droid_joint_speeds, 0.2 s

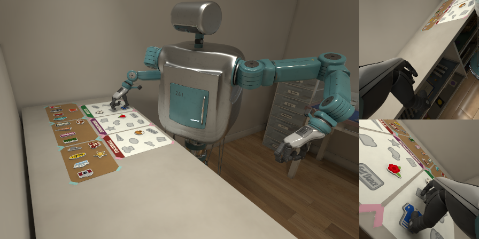R joints -58 0 69 124 82 -56 -40, 65 -514 4, 0 0 -100, 95 -31 0, 32, tips 15 14 108, 15 80 110, 6 44 74. L joints 79 125 -87 124 125 -48 -59, 273 460 131, 0 0 -100, -77 64 0, 28, tips 16 -17 107, 16 -76 107, 6 -44 75. Torso joints 259. Base. Camera 983 429 535, -80 -44 -41, -51 86 7

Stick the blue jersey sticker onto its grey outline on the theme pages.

[0.04, -0.02, 0.02, 0.00, -0.02, -0.03, -0.01, 0.66, 0.000, 0.000, 0.000, 0.000, 0.000, 0.000, 0.000, 0.000, 0.000, 0.00, -0.01, -0.01, -0.01, 0.00, 0.00, -0.01, 0.71, 0.000, 0.000, 0.000, 0.000, 0.000, 0.000, 0.000, 0.000, 0.000, 0.001, 0.000, 0.000, 0.00]
